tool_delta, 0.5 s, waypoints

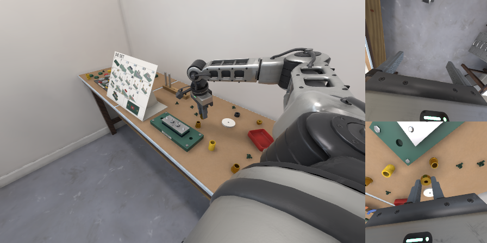R 94 378 504, 20 98 8, -39 1 92, 26. L -424 122 66, 0 100 0, -70 0 -72, 110. Base. Head -46 40. Camera 1266, 0 64 76, 100 0 0

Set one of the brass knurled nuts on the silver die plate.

R621586480499500500474 L500500500500500500500 B500500500 E500500
